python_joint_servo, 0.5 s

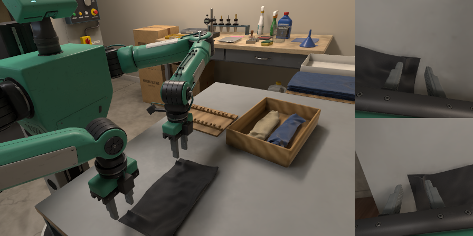R joints 102 51 -105 121 -86 82 -107, 486 -217 49, -1 -1 -100, 7 100 -1, 43. L joints 100 27 -101 110 95 -80 78, 508 55 48, 1 0 -100, 7 100 0, 43. Torso joints 500. Base. Camera 827 -490 514, -45 76 -48, 88 48 -6
right.servo_j([1.789, 0.889, -1.833, 2.112, -1.499, 1.431, -1.871])
right.gripper.move(0.043)
left.servo_j([1.739, 0.474, -1.770, 1.927, 1.656, -1.398, 1.358])
left.gripper.move(0.043)
torso.move(0.500)
base.move(0.000, 0.000, 0.000)

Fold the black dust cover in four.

right.servo_j([1.787, 0.881, -1.827, 2.085, -1.494, 1.432, -1.750])
left.servo_j([1.738, 0.469, -1.769, 1.925, 1.657, -1.399, 1.361])
